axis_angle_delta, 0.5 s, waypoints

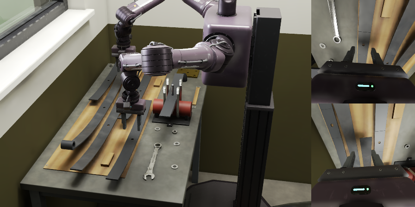R 540 -209 128, -1 0 -100, -100 1 1, 50. L 395 240 83, 0 0 -100, 100 -1 0, 50. Base. Camera 17 1663 988, 17 -86 -48, -98 -19 -1

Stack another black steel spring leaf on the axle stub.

right position: 12.2 -9.2 -4.9; rotation: -0.43 -0.62 0.65 0.9
left position: 0.0 0.0 0.0
